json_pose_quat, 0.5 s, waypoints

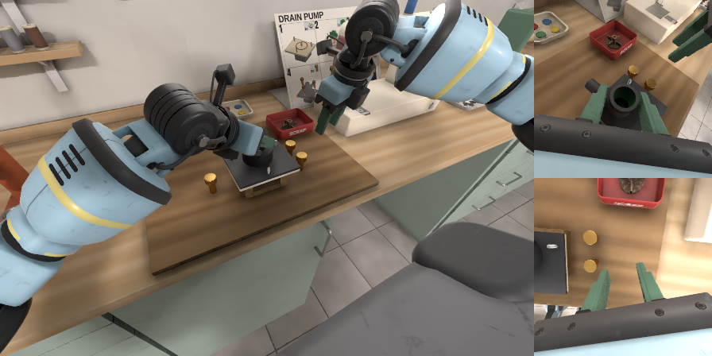R 530 -383 1023, 24 0 -97, 25 -97 6, 40. L 551 -215 1027, 39 -70 -60, -88 -48 -1, 45. Base. Head -29 45. Camera 188 -39 1307, 63 -34 -70, -48 -88 0
{"right": {"position": [0.530, -0.383, 1.023], "rotation": [0.016, 0.984, 0.131, 0.119], "gripper": 0.040}, "left": {"position": [0.551, -0.215, 1.027], "rotation": [0.226, 0.769, -0.457, 0.387], "gripper": 0.045}, "base": [0.000, 0.000, 0.000], "head": [-0.498, 0.779]}

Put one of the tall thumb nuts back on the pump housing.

{"left": {"position": [0.541, -0.198, 1.038], "rotation": [0.223, 0.769, -0.458, 0.386], "gripper": 0.056}}
